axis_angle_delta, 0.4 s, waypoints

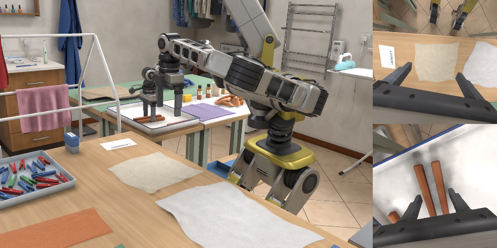R 225 -558 26, 0 0 -100, 2 -100 0, 66. L 400 -51 226, 0 0 -100, 0 100 0, 110. Base. Camera 941 926 549, -50 -80 -32, -85 52 4

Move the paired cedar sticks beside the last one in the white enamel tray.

right position: 0.0 0.0 -0.5; gripper: 2.9
left position: 0.0 0.0 0.0
base: 0.0 0.0 0.0
